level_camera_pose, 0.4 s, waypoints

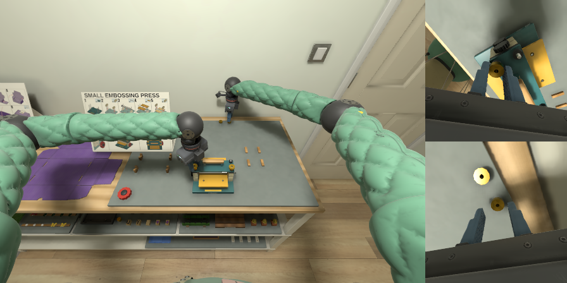R 106 609 814, -1 100 0, 27 0 96, 39. L -71 532 392, 0 100 0, 68 0 73, 24. Base. Camera 664, 0 71 71, 100 0 0
R526652454499600500527500596039 L482633348500600500568500573024 B500500500

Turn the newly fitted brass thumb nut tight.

L482633348500600500599500487010
